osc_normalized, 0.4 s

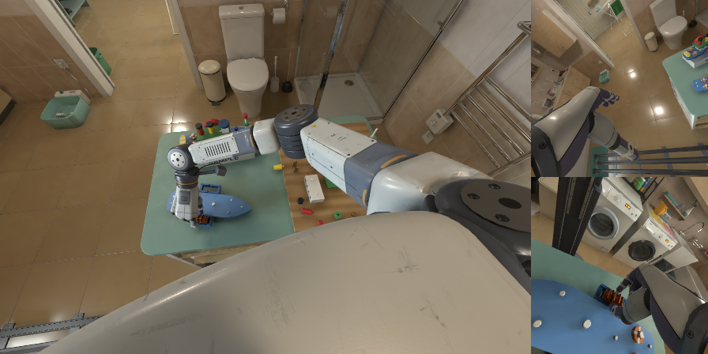R 400 92 54, -3 2 -100, -87 49 4, 15, tips 15 26 124, 15 67 125, 7 45 63, -10 43 56, -22 42 51. L 338 506 532, 0 0 -100, -100 0 0, 96, tips 15 12 123, 21 -106 124, 4 -106 125, -13 -107 122, -28 -104 102. Base. Head -23 60. Camera 111 -26 708, 46 -19 -87, -39 -92 0

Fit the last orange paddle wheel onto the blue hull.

[-0.001, -0.017, 0.107, 0.000, 0.000, 0.000, 0.58, -0.001, -0.022, 0.000, 0.002, 0.023, 0.000, -0.004, -0.001, 0.037, 0.001, -0.014, 0.048, 0.005, -0.013, 0.031, 0.000, 0.000, 0.000, 0.000, 0.000, 0.000, -1.00, 0.000, 0.000, 0.000, 0.000, 0.000, 0.000, 0.000, 0.000, 0.000, 0.000, 0.000, 0.000, 0.000, 0.000, 0.000, 0.000, 0.000, 0.000, 0.000, 0.000]
